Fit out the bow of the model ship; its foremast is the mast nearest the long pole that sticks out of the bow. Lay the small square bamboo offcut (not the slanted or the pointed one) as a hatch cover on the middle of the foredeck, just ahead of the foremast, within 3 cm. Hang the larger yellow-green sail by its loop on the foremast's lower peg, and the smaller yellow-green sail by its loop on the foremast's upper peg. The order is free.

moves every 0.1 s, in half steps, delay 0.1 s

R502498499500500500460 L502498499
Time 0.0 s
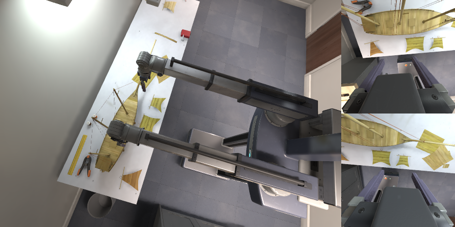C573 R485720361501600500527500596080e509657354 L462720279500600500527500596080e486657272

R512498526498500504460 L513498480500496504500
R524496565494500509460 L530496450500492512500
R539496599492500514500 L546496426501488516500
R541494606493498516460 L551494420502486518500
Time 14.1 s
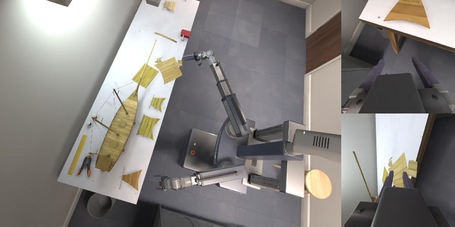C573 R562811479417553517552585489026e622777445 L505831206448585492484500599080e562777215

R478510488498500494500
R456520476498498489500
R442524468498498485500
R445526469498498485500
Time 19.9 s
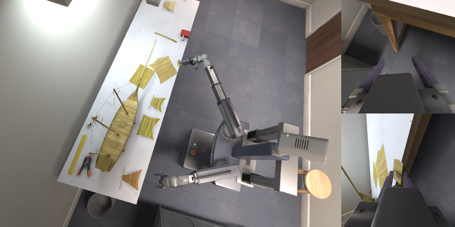C573 R556832478415552504552585497026e617799451 L505852206448585492484500599080e562799215

R502474499500500512500
R502482499500500507500
hold
R500496500
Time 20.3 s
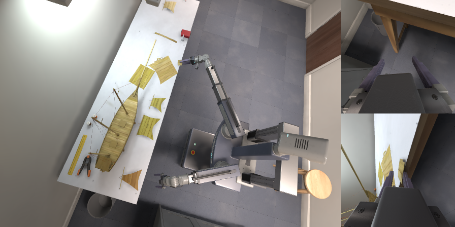C573 R557828478411546505546589498026e620799451 L505852206448585492484500599080e562799215

R500496500500500500474
hold
hold
R500498500
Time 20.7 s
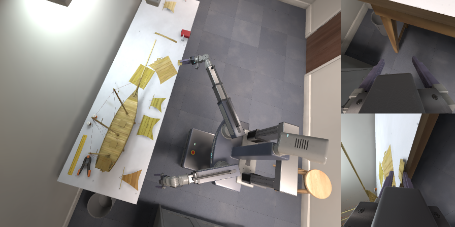C573 R557827478411545505545589498026e620799451 L505852206448585492484500599080e562799215

hold
hold
hold
hold
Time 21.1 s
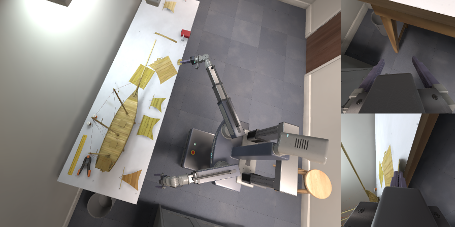C573 R557827478411545505545589498000e620799451 L505852206448585492484500599080e562799215

hold
hold
R499494498 L500496500
R500486500e500488500 L500488500e500488500
R500474500e500476500 L499476498e500476500
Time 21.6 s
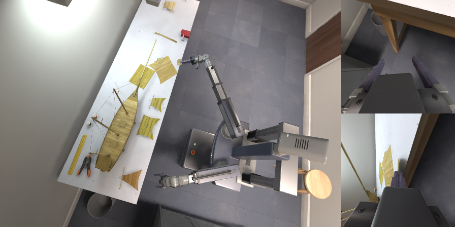C573 R557827478411545505545589498000e620799451 L505852206448585492484500599080e562799215

R500462500e500464500 L499462498e500464500
R499450498e502456499 L499450498e503456501
R499438498e503452498 L502440499e508452502
R502436499e503452498 L502438499e508452502
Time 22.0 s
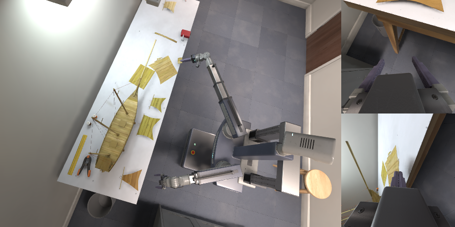C573 R557819478411545505545589498000e620792451 L504844206447584492484500599080e562792215

R502440499e504452500 L500440500e507452503
R500444500e502452499 L500444500e501452502
R499444498e500452500 L500442500e501452502
R499446498e500452500 L499444498e501452502
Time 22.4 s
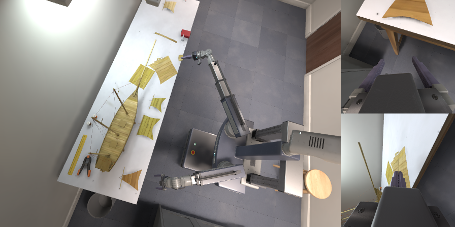C573 R557809478410544505544590498000e620782451 L505833206446584491484500599080e563782215

R499444498e502452499 L499442498e501452502
R500444500e502452499 L499442498e503452501
R500444500e502454499 L500442500e503454501
R500444500e502452499 L500444500e501452502
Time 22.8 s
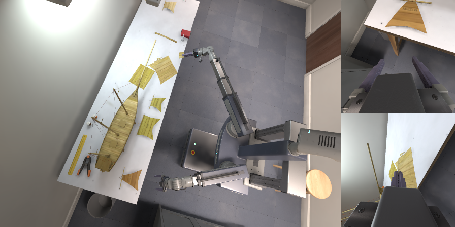C573 R557799478410544505544590498000e620772451 L505823206446584491484500599080e563772215

R499444498e502452499 L500444500e501452502
R499444498e502452499 L499444498e501452502
R499450498e499452498 L501448497e498452501
R500460500e497454499 L502458499e493454500
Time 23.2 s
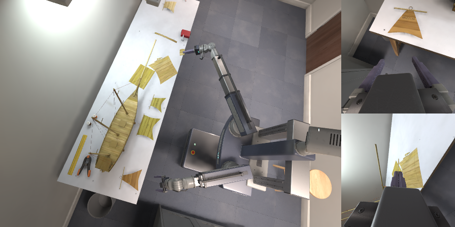C573 R557789478410544505544590498000e620762451 L504813206446584491484500599080e563762215

R500474500e497470499 L500472500e494470499
hold
hold
R463506464501502497500
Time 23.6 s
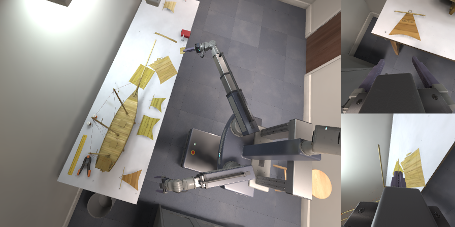C573 R557784478411546505546589498000e620756451 L505809206448585492484500599080e562756215

R426514428500504493500
R409524401500504486500
R417532399500504481500
R426536398499504479500
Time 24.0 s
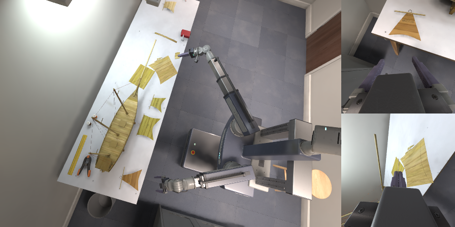C573 R543788464415552507552586497000e609756439 L505809206448585492484500599080e562756215

R431538394499504477500
R438538390499504477500
R443536387498504478500
R444530384499504479500
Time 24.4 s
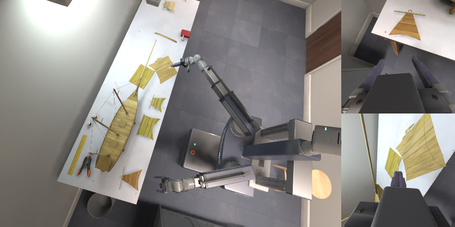C573 R530796442424564509564577495000e593756419 L505809206448585492484500599080e562756215

R443526383498504482500
R444520384499502487500
R442514385499502491500
R438506390501504494500
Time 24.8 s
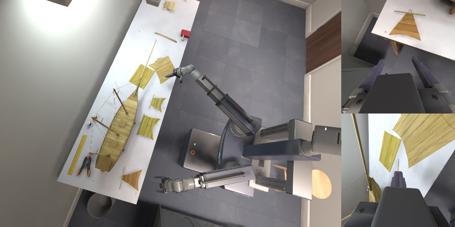C573 R518801419432573510572569492000e580756397 L505809206448585492484500599080e562756215

R432498392502504499500
R427492395500504504500
R419486395501504509500
R414478401503504512500
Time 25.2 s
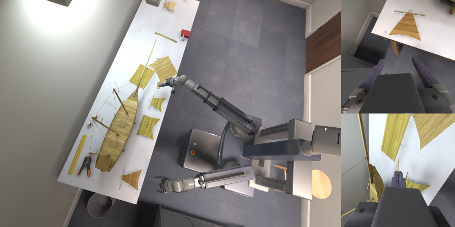C573 R505801397432573513572569491000e569756377 L505809206448585492484500599080e562756215

R410474406505504516500
R405470409506504517500
R402468413506504517500
R400468416506504517500
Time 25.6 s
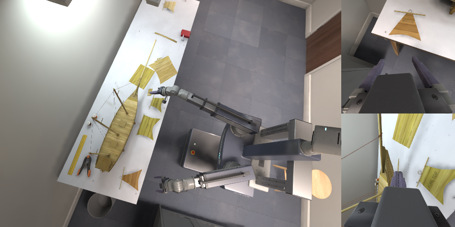C573 R486797378426565518565576491000e557756359 L505809206448585492484500599080e562756215

R395468420505504516500
R393472423504504514500
R395478427505504511500
R394484430503506508500
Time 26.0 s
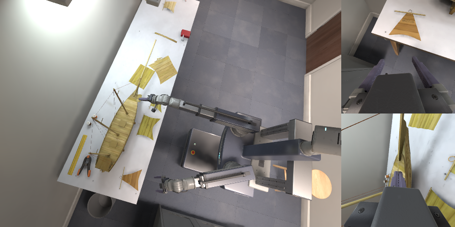C573 R465791362421557523556582492000e541756343 L504809206448585492484500599080e562756215

R398490436502506503500
R435496461
R476498484
hold
